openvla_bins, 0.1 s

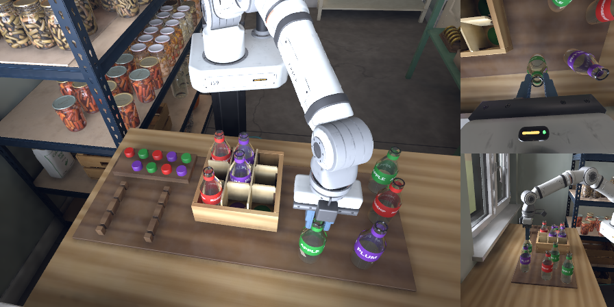R 176 139 611, 6 68 73, 98 9 -16, 24. Camera 702, -5 -68 -73

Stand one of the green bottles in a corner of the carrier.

128 128 127 128 128 128 0
